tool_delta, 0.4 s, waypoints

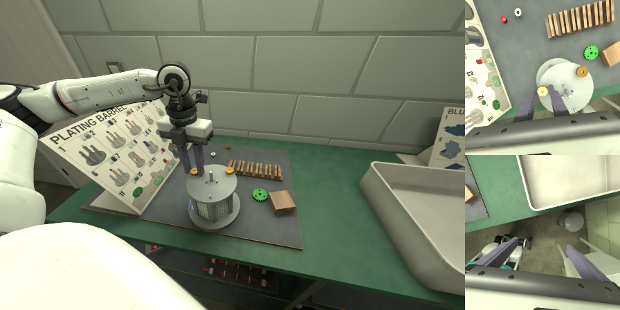R 462 201 -7, 0 100 0, 85 0 -53, 128. L -118 331 348, 0 100 0, 96 0 -28, 33. Head 32 38. Camera 491, 0 62 79, 100 0 0

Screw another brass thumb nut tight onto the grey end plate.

R500500500500500500500 L500500500500500404500
